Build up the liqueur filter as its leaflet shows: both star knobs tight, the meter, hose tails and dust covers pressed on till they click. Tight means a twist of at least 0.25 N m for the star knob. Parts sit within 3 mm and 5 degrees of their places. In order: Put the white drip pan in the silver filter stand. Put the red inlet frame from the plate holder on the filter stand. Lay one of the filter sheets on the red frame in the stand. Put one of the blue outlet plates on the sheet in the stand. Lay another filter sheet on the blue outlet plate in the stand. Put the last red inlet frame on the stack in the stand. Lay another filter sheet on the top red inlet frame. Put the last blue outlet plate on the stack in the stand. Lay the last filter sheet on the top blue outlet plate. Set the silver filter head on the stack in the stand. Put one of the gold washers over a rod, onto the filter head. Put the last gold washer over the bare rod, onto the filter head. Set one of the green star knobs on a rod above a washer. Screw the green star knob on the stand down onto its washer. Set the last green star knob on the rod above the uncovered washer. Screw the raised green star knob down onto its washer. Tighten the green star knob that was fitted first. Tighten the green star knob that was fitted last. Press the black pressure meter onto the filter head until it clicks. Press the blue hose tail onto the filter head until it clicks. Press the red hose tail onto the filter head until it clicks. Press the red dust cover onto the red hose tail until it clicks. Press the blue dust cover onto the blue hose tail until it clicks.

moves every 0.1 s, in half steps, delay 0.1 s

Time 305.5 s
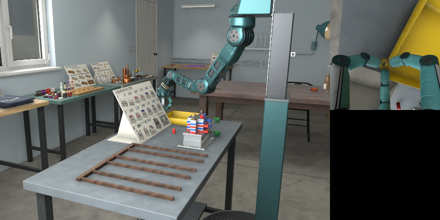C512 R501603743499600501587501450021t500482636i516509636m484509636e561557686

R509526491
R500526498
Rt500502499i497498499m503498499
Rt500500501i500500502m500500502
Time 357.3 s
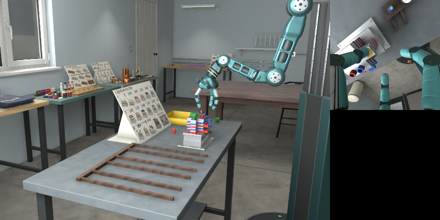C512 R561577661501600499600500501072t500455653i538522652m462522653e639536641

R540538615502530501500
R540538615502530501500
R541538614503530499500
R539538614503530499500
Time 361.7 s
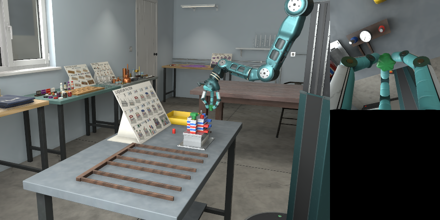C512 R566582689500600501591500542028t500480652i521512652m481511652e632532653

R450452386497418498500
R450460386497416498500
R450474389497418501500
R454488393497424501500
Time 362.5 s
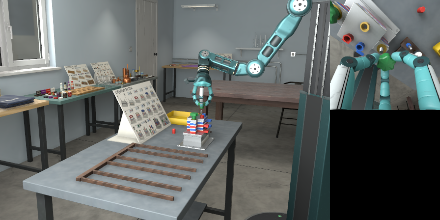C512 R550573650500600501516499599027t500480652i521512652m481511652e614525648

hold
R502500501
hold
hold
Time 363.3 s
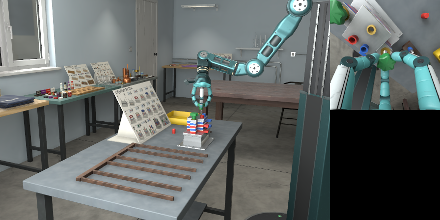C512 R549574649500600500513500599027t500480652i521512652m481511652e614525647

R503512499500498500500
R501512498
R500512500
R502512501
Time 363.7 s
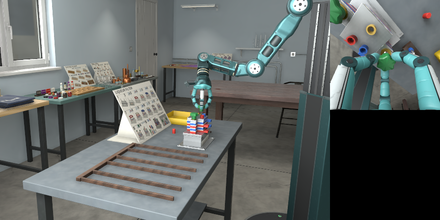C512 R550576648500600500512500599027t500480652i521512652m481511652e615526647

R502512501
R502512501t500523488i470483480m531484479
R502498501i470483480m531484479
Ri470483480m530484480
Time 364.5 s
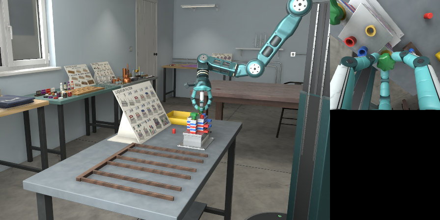C512 R549577648500600500512500599027t500480652i521512652m481511652e615526647

R502500501500504500500i470483480m530484480
R502500501501516498500i470483480m530484479
R502500501501532498500i470483480m531484479
R503500502500550500500i470483480m530484479
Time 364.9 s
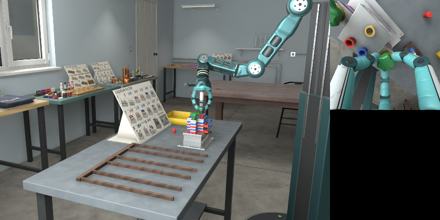C512 R549578648500600500520500598027t500480652i520512652m481511652e616526646

R503500502500564500500i470483480m530484480
R503500502500576500500i470483480m530484480
R503500502500582500500i470483480m530484479
R503500502500586500500i470483480m530484479
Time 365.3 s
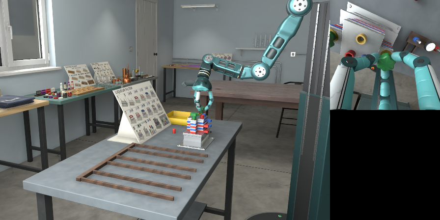C512 R549578648500600500557500582027t500480652i520512652m481511652e622530644

R504500500502584501500i470483480m530484479
R506500501502574501500i470483480m530484479
R506500501500560500500i470483480m530484480
R504500500500544500500i470483480m530484480
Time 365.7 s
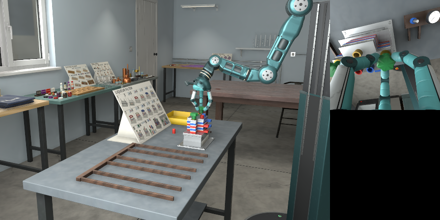C512 R549578648500600500595500533027t500480652i520512651m481511652e630533640

R504500500501530498500i470483480m530484480
Ri470483480m530484480
Ri470483480m530484480
R507500500502502501500i470483480m530484479
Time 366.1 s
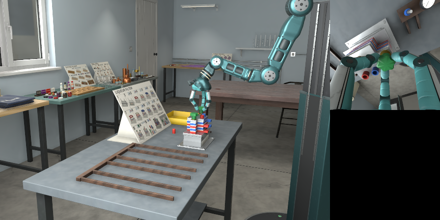C512 R549578648500600500599500515027t500480652i520512651m481511652e630533639

Ri470483480m530484480
Ri470483480m530484480
R503498499500500500500i470483480m530484480
Rm530484480
Rm530484480
Rm530484480
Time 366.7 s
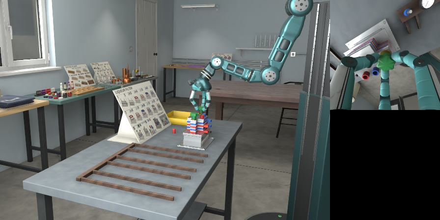C512 R549578648499600500599501514027t500480652i520512651m481511652e631533639

Rm530484480
R502498501m530484480
Rm530484480
Rm530484480
Rt500521489i473484483m528486483
Rt500510496i487492494m514493494
Rt500499500i500500501m500500501
Rt500499500i501500500m499500500
R501500498t500499500i501501500m499501500
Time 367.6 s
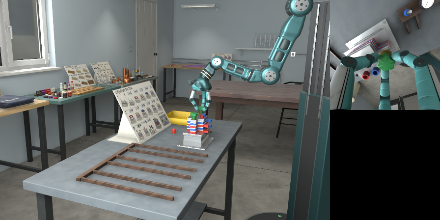C512 R549577649499600500599501514030t500478652i522512652m480512653e630533639

Rt500499499i501501499m499501499
Rt500497499i503502499m497502499
Rt500494500i504502500m496502500
R500500500
Ri501500501
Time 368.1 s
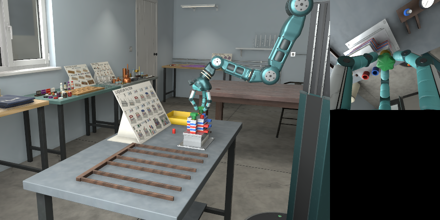C512 R549577648499600501599500514039t500473652i525515652m476514652e630533639

hold
hold
hold
R502490501
R504478500499500497500
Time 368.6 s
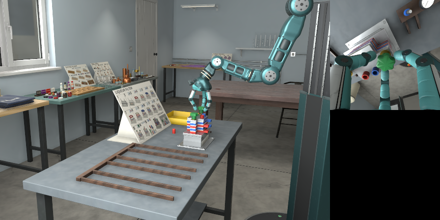C512 R549577648499600501599501514041t500471652i525515653m475514652e630533639

R504472500
R501474498
R500482500
R500492500
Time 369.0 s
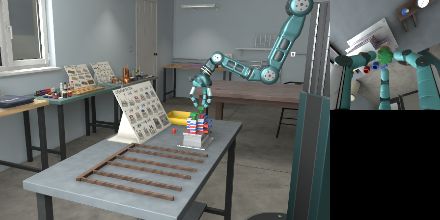C512 R550572648500600500599500514041t500471652i525515653m475514653e629533639

hold
hold
R502500508t500504500i496498500m503498500
R506500517t500505500i495497500m504497500
R510500529
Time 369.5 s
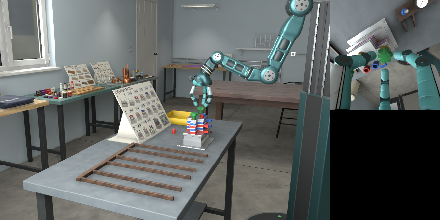C512 R550572649501600500599499514040t500472652i525514653m476514653e629533640

R513502536t500505500i495497500m505497500
R513502533t500505500i495497500m504497500
R510502527i495497500m505497500
R505506515t500505500i495497500m505497500
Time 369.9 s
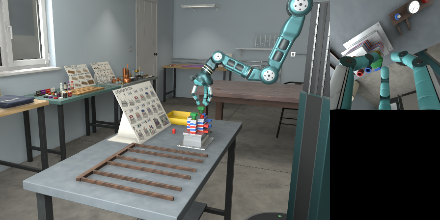C512 R552572656500600500599500514026t500479652i518510653m482511653e631533642

R502512504t500505500i495497500m505497500
R500516500i495497500m505497500
R500516500t500505500i495497500m505497500
R499512497t500505500i495497500m505497500
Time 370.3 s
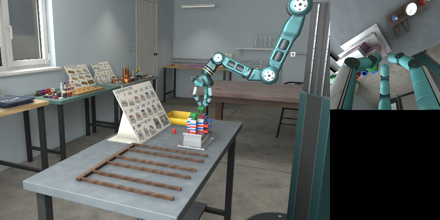C512 R553574657501600500599499514013t500485652i513507653m487507653e631533642

R497508493t500505500i495497499m505497499
R495504490t500505500i495497499m505497499
R498500485t500505500i495497500m505497500
R517498475t500505500
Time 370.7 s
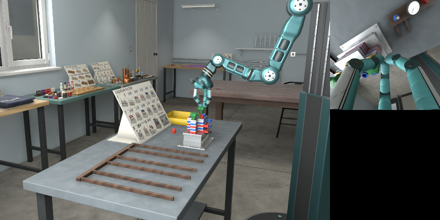C512 R552576656501600500599499514002t500490652i508504652m492505652e631533641

R532500466t500503499i496498498m503498498
R523502446t500514493i483490489m516491489
R497500435t500521487i472484478m528484478
R467500438t500524483i467481471m533481472
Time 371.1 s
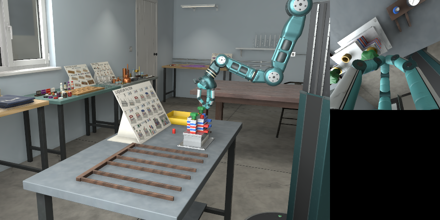C512 R557576649501600501599499514000t500495652i507504653m493504653e636535638

R446504458
R436504490m531482473
R437502520
R453504551i469482473
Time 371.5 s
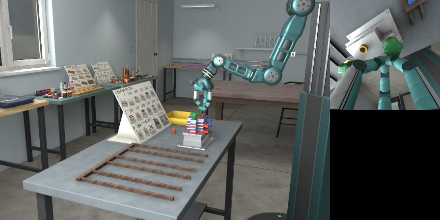C512 R547575641501600500599499514000t500494652i505503653m494503652e626532638

R478508568
R507508570
R530504558i469482472
R554504527
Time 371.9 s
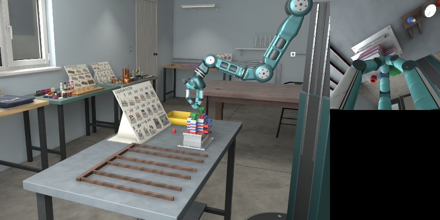C512 R542576654500600500599500514000t500494652i506503653m495503652e624531642

R564504499
R563506477
R552508464
R523504451
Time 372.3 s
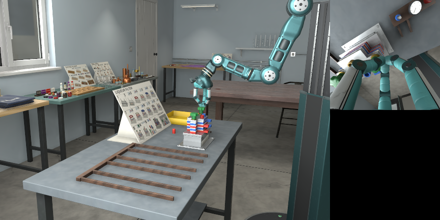C512 R553576655500600500599500514000t500494652i506503653m495503652e632534641

R494504440t500524484
R467502445
R446504461
R437504488
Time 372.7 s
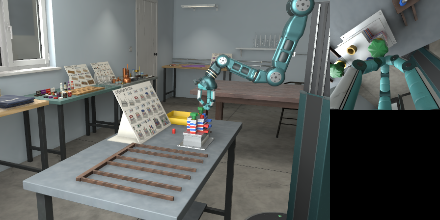C512 R554576643501600500599499514000t500494652i506503653m494503653e632534637

R435502519
R448504551
R475508569
R507508570
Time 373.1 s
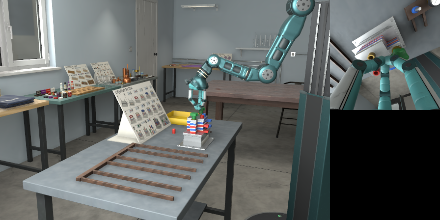C512 R542576646501600501599499514000t500494652i505503653m494503652e623531640

R530502558
R554504530
R566504500
R563506477
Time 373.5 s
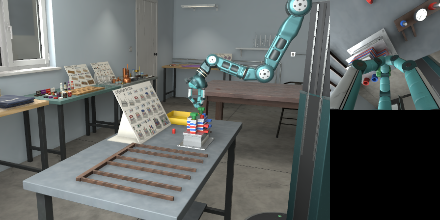C512 R548576656500600500599500514000t500494652i505503653m495503652e630533641

R550506463
R520504451
R493504442
R467504445
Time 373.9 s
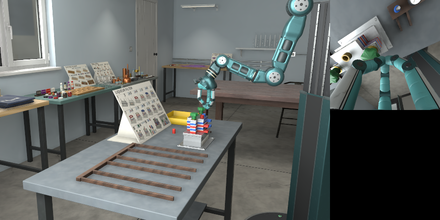C512 R557576650500600501599499514000t500495651i506503653m494503653e636535639

R447504459
R437504488
R435502519
R448504551
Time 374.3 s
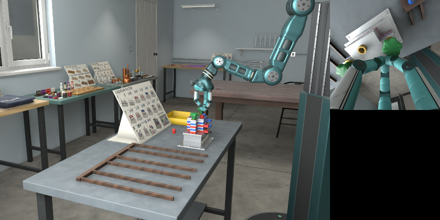C512 R548576641501600500599499514000t500494652i505503653m494503653e627532638

R475508569
R506508571
R529502560
R552504529
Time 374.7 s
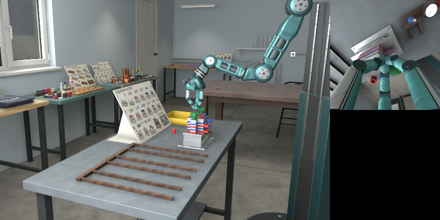C512 R542576654500600500599500514000t500494652i505503653m495503652e625531642

R566504500
R565506476
R552506464
R520504451
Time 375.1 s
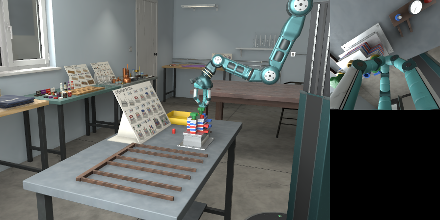C512 R555576654500600501599500514000t500494652i505503653m494503653e635535640

R493504442
R467504445
R446504461
R437502488
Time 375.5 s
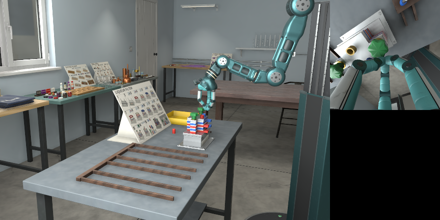C512 R555577644500600500599499514000t500495652i506503653m494503653e635535637

R435500519
R448504551
R474508566
R494508552
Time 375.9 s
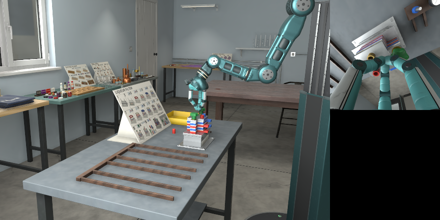C512 R542576646501600500599499514000t500494652i505503653m494503653e623531640

R501502529
R500498512
R494494506
R492484505
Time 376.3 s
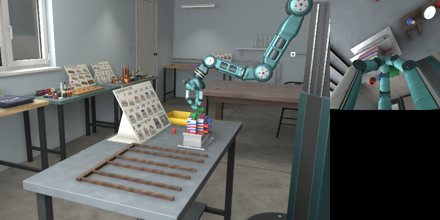C512 R542577652501600500599499514000t500494652i505503653m494503653e622530641

R495474504
R498480503
hold
hold
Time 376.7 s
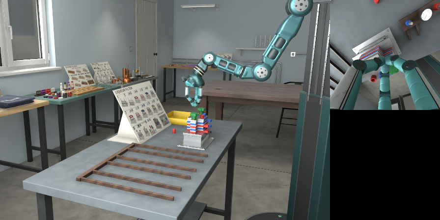C512 R541573653501600500599499514000t500494652i505503653m494503653e621529642

hold
R502494497500488500500i469482473
R507488497500472500500t500513490i480488483m520489483
R512490496500456500500t500492498i502501496m498501496
